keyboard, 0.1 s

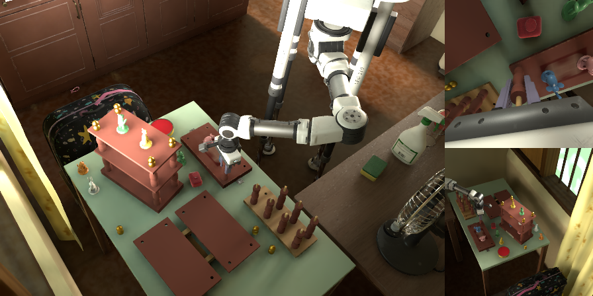R 75 1178 832, 0 100 0, -45 0 89, 24. Base. Camera 1276, 4 79 61, 100 -5 0

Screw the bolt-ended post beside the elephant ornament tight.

> q5 z15
